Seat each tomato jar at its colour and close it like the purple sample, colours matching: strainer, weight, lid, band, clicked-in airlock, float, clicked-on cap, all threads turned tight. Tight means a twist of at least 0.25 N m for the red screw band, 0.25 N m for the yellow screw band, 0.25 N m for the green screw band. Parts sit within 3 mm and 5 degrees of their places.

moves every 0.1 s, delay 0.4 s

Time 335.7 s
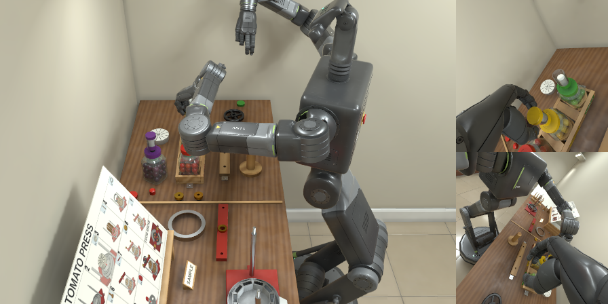C539 R525701660498600500492500400026t515526624i523567625m507567625r490540565l479539559e590689687 L469742612499600498590500456040t507482624i524428625m508426626r490457557l478458552e482701523

L498470497t501501500i500499500r500500502
L496461493r500500502l501500502
L488461484500501500500
L479466473
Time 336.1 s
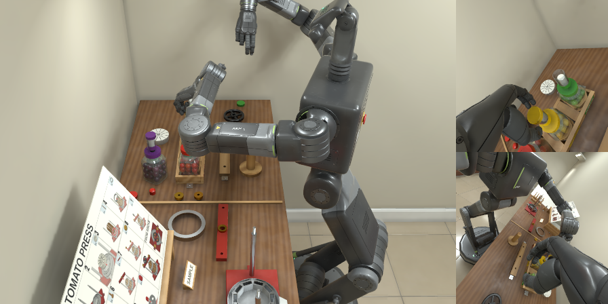C539 R525701660498600500492500400026t515526624i523567625m507567625r490540565l479539559e590689687 L469742612499600498590500456045t514483624i523423625m506423625r490459563l479461557e482701523

L469479462500502499500
L463490455
L460501453e496502455
L461509454501501500500
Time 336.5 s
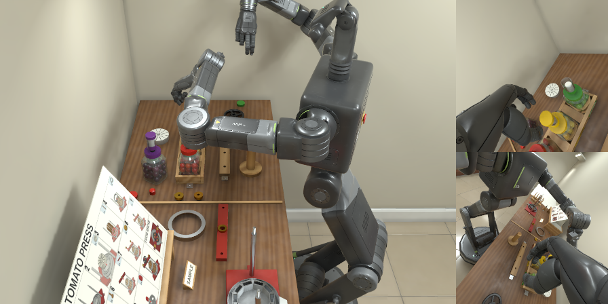C539 R525701660498600500492500400026t515526624i523567625m507567625r490540565l479539559e591688687 L467729610498600498590501456047t515484624i523422625m507422625r490460566l479461560e481694521

L462515455
L463521455
L464525457500501500500
L465529458
